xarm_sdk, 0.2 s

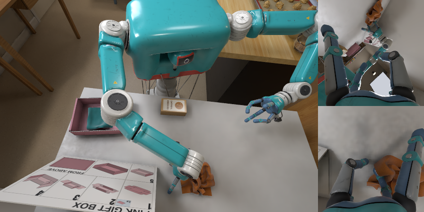R 569 -83 776, 0 0 -100, 66 75 0, 19, tips 0 -16 123, 96 0 109, 0 16 123, -94 0 110. L 434 239 930, 27 -93 -26, 96 28 0, 30, tips 0 22 123, 92 0 112, 0 -22 123, -96 0 109. Base. Camera 606 -216 1488, -45 13 -88, 19 98 5
right.set_servo_cartesian([569.4, -82.7, 776.4, 180.0, 0.0, 138.9])
right.set_gripper_position(128)
right.move_thumb(0.0, -16.1, 123.4)
right.move_index(95.9, 0.0, 108.9)
right.move_middle(0.0, 16.2, 123.2)
right.move_ring(-94.5, 0.0, 110.2)
left.set_servo_cartesian([434.0, 239.4, 930.4, -179.8, 75.0, 106.2])
left.set_gripper_position(201)
left.move_thumb(0.0, 21.8, 123.3)
left.move_index(92.3, 0.0, 112.0)
left.move_middle(0.0, -21.5, 122.7)
left.move_ring(-96.3, 0.0, 108.5)
base.move(0.0, 0.0, 0.0)

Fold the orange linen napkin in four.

right.set_servo_cartesian([565.9, -78.8, 776.4, 180.0, 0.0, 138.9])
right.set_gripper_position(129)
right.move_thumb(0.0, -16.2, 123.5)
right.move_index(96.2, 0.0, 108.9)
right.move_middle(0.0, 16.6, 123.3)
right.move_ring(-96.7, 0.0, 108.0)
left.set_servo_cartesian([434.0, 239.6, 930.4, -179.8, 75.0, 106.2])
left.set_gripper_position(204)
left.move_thumb(0.0, 22.2, 122.8)
left.move_index(96.2, 0.0, 108.0)
left.move_middle(0.0, -21.8, 122.8)
left.move_ring(-96.4, 0.0, 108.7)
